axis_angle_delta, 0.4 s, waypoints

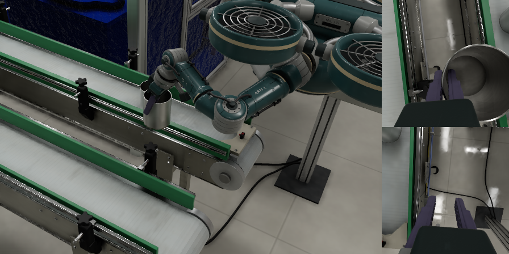R 373 -99 229, 14 0 -99, 0 -100 0, 29. L 392 343 212, 37 -2 -93, -5 -100 0, 7. Camera -155 1210 1006, 32 -70 -64, -88 -47 8

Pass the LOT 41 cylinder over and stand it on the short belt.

right position: 0.1 0.0 0.0; rotation: -0.79 -0.60 -0.13 0.1
left position: -0.9 8.5 0.5; rotation: 0.01 0.00 1.00 18.5; gripper: 0.0
